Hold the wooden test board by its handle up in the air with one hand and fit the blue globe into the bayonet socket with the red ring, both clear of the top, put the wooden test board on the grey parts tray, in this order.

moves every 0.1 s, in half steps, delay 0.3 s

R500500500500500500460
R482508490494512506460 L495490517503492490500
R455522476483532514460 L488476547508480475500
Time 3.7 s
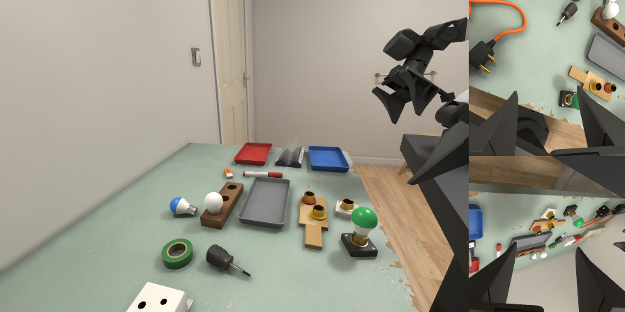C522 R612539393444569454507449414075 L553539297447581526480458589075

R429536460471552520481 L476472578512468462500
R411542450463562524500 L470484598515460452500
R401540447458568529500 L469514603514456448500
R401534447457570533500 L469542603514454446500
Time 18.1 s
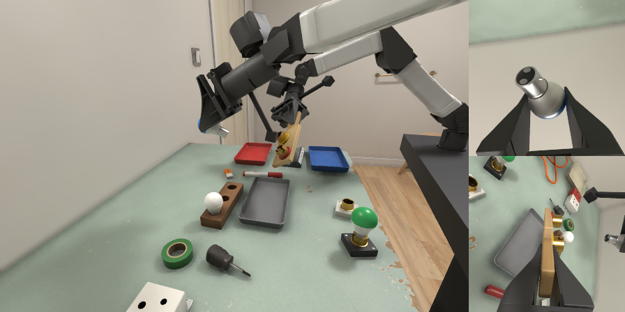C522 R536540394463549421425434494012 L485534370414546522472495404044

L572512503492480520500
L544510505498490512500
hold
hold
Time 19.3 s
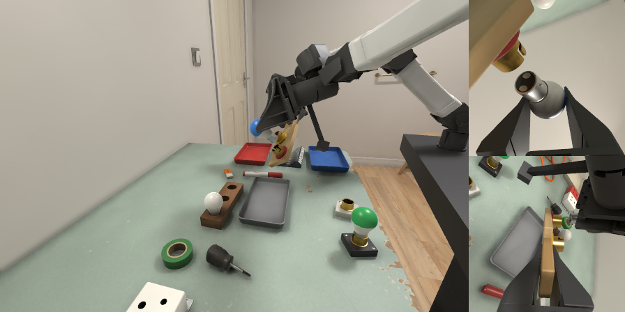C522 R533540395460548422425434499012 L505534371403525494499473404044

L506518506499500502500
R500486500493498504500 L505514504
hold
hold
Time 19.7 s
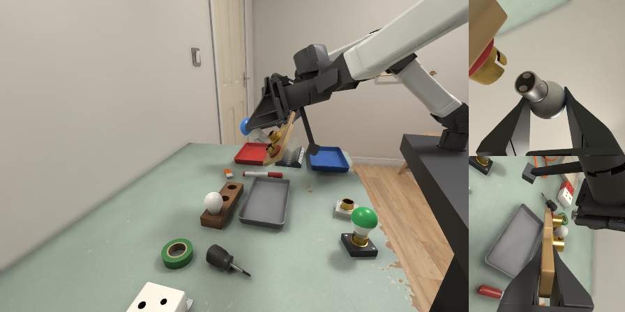C522 R532540395458547422424435501012 L502534371402520498496468405044

L503514511499500498500
L503520518500500494500
L504522522500498492500
L504520522502500492500
L502516520
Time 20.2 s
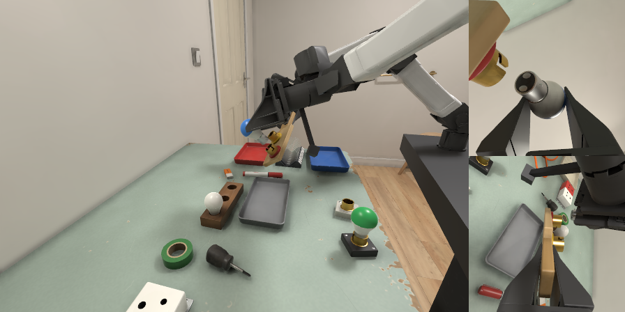C522 R532540395458547422424435501012 L502535371402521497496469405044

L502514513501500496500
L506516508
L507520504499500498500
L508518502
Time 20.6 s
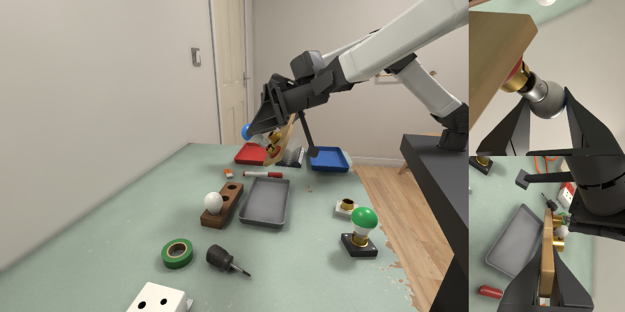C522 R532540395458547422424435501012 L502538373403524496496470405044

hold
hold
hold
R501478498491498503500 L508508502494502500500
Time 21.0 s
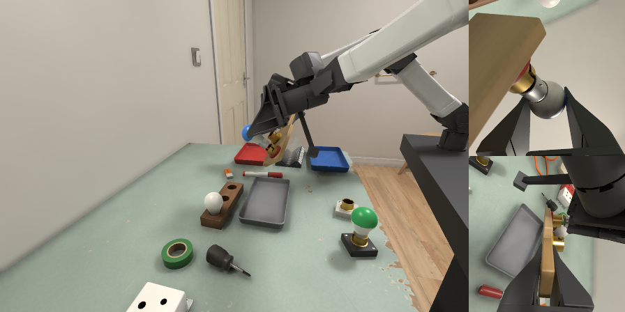C522 R532540395458547422424435501012 L503538374403525496496470405044

R499474496489498503500 L509500505492504500500
R499472496489498503500 L509498505492504500500
R496472499489500503500 L508500502494502500500
R494468500489500507500 L508502502494502500500
R492464500489500509500 L510506503492504498500
R489458501490498514500 L513512504492506498500
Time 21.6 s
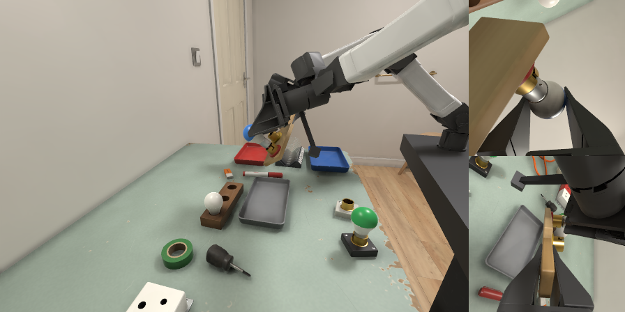C522 R532539395459546421424436503012 L504538374403525497494467406044

R489454501490498514500 L515518505491506495500
R492454500
L512516502493504496500
hold
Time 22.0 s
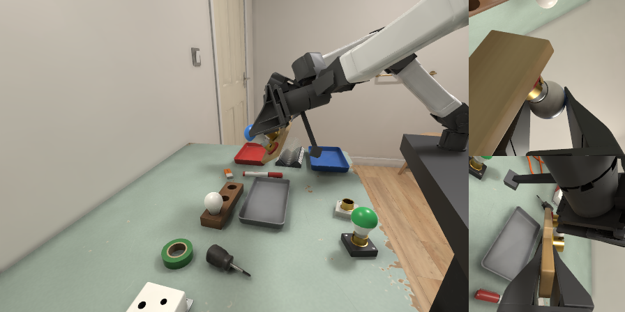C522 R530538395457544421424435505012 L505539375403525498493464407044

hold
R488434505492498525500 L520538504489506488500
R484412510493500536500 L530560503485508481500
R479388513494500548500 L546584501477512474500
R475366520495502557500 L559606499469516472500
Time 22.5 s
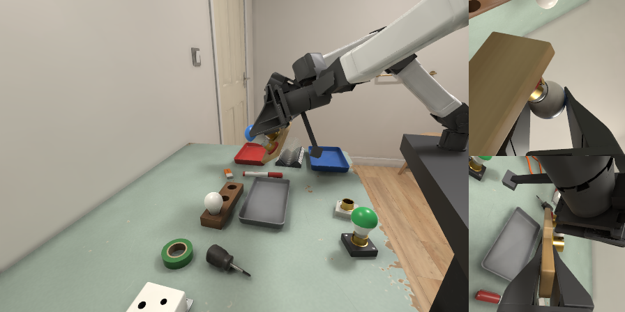C522 R530538395457544421424436506012 L505539375403526498493464407044

R473358519497502560500 L559602499468516474500
L557598498
R475354522
hold
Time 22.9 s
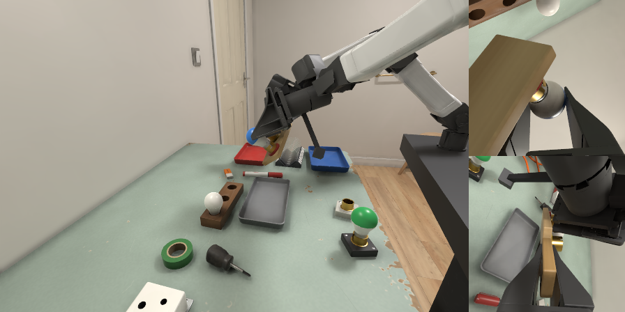C522 R530538395455540420425434509012 L506542374404529498491464407044

hold
L555590498478524475500
L553584497489530474500
L557586498498538472500
L559590497500542473500
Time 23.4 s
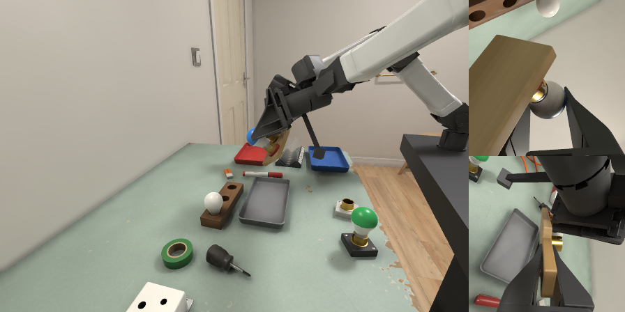C522 R530538395455540421425434510012 L506542374404529499491465407044

L564596496500546473500
L568602498498548472500
L570608496496546472500
L575616495493544469500
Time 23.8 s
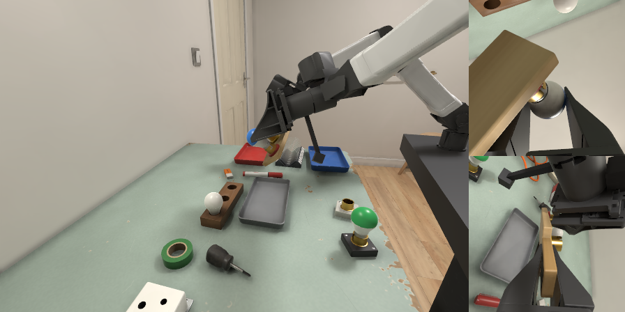C522 R530538395455540421425434510012 L506541375405527519476483404044

L576620496489542467500
R475360520500498554500 L575618495487538467500
R476394516502498542500 L557588497489528476500
R479430514502498528500 L535548502494520486500
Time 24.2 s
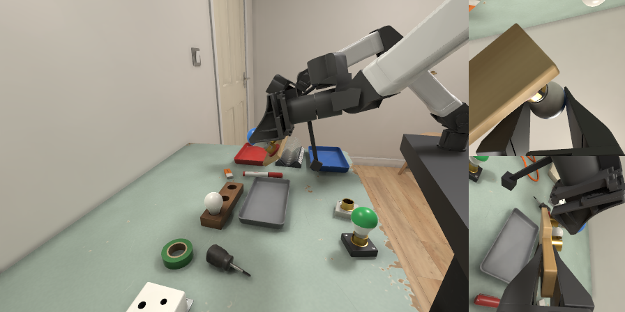C522 R530538395455540420425434510012 L507540375410520538461499408044

R485456516504496516500 L513504506504512495500
R492484512503496505500 L496470505514506502500
R498506508501496498500 L493458502517504505500
R501518504498498493500 L494456505517504507500
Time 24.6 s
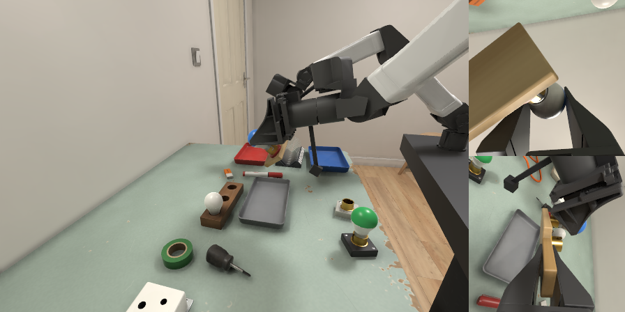C522 R531538394457544421423436506012 L507538375411516543457504410044

R498502506496500499500 L500470506513508504500
R496484507496502507500 L508484509510510501500
R496480507495502509500 L508486509508510500500
hold
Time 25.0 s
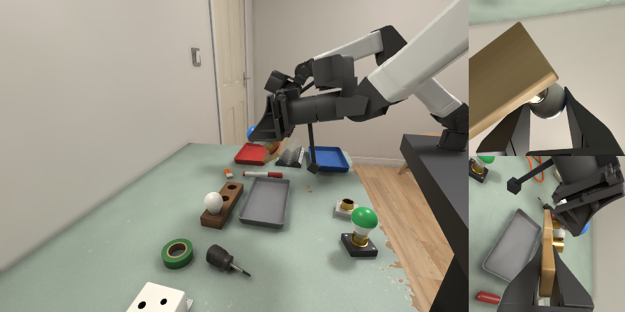C522 R531537394459545421423437504012 L506537374411514543458505410044

L507478511510508501500
hold
hold
R495472511 L505478510510508501513
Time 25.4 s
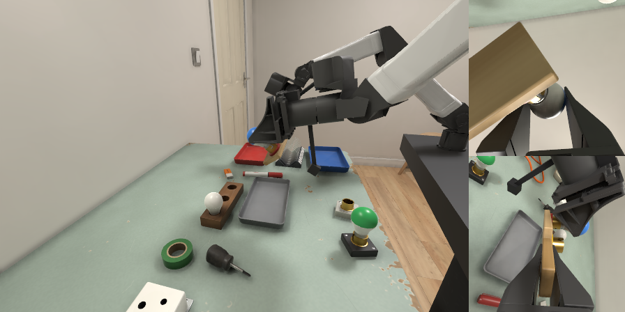C522 R531537393459544420422437505012 L506538374411515543457505410044

hold
hold
hold
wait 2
L529474488504500501500
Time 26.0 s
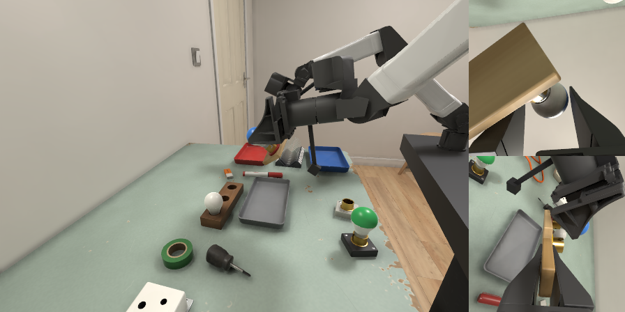C522 R531537394458544420423437505012 L507538375412515545455506411057

L554470475501496498500
L561468464501494498500
R497474503501504511500 L556470473499496498518
R500486487509518519500 L547486491493500481500
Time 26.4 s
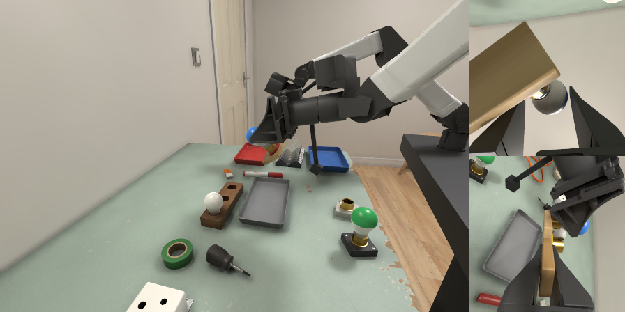C522 R531537394458544421423437505012 L511536373412516545456505411057

R510496467518534529500 L543504509486504462500
R516500455526550539500 L543522517480504444500
R517496443530558547500 L545526518476504436500
R519492443530564553500 L547528518475504432500
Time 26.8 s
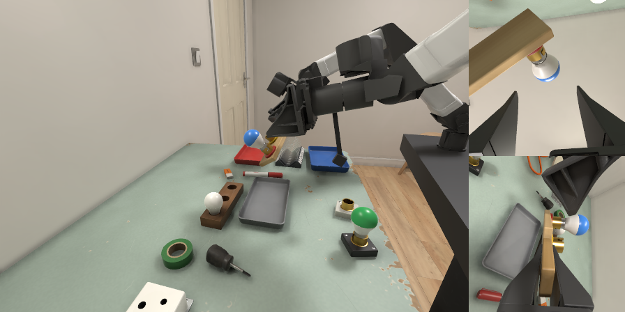C522 R531542393447547429427432510012 L520534371414528543457506410075

R521494450528566552500 L549534517473504429500
R522502456527568550500 L552538514472502427500
R521510458527568548500 L551538509472500427500
R523504459529566549500 L548538508473500431500
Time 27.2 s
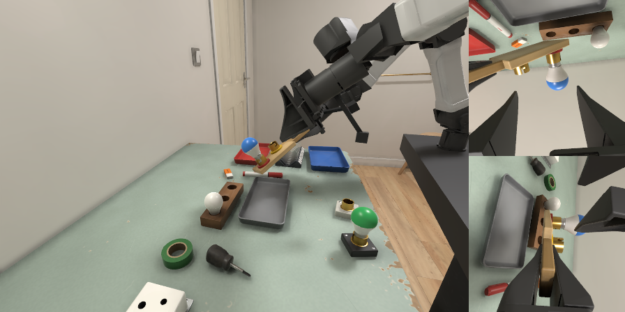C522 R535549383416543468450415517012 L528539374435566538457510410075

R523502459529566549500 L545540510474502436500
R524500463523556542500 L528550513481502452500
R521496467514544536500 L511554512490500472500
R509484476505524526500 L501542504494498486500
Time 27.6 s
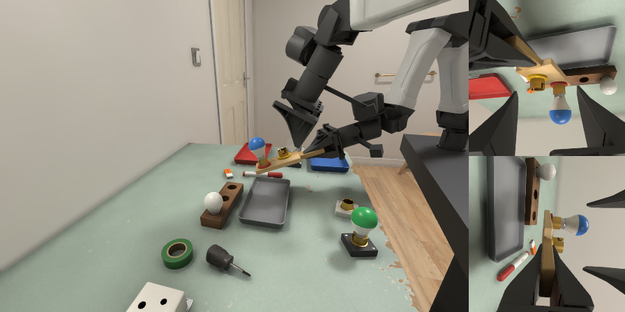C522 R540557376404523515478403512012 L537545377471592526461513409075

hold
R493464489495504517500
R492466493493502515500
L498512499
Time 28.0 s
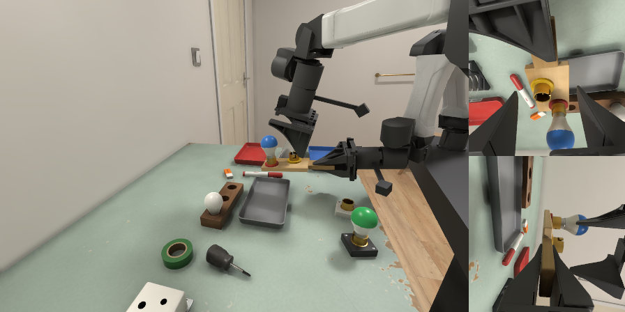C522 R544561372407511535490401505012 L539552378483596522462514409075

L498534501494496500500
L498556501489496503500
L494564498489494503500
L498556499
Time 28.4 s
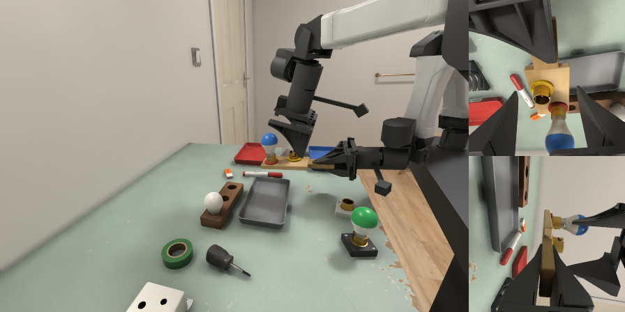C522 R544560372407510536491401505012 L539553379482596521462513409075

L499546502
L499540504
hold
hold
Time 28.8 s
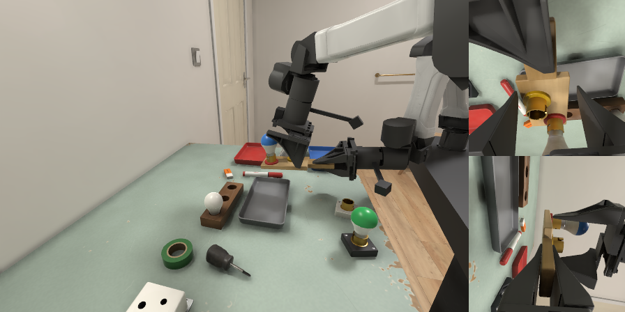C522 R544560372407510536491401505012 L537560379480596517464509407075

L502518499
hold
L501518498496500499460
L501518498496500499460
L502516499498500499460
L501514498496500499490
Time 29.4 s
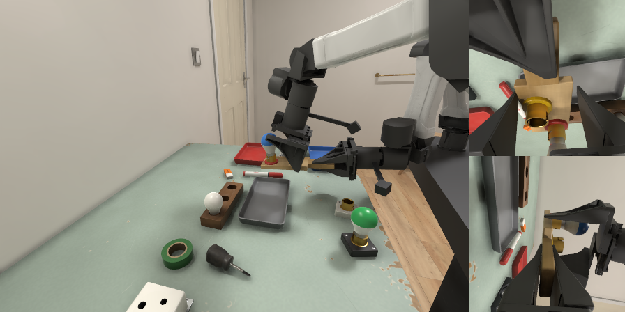C522 R544560372407510536491401505012 L537562379480597517464509407075

L502516499496500499490
L502516499496500499490
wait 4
R495470496494502513522
hold
hold
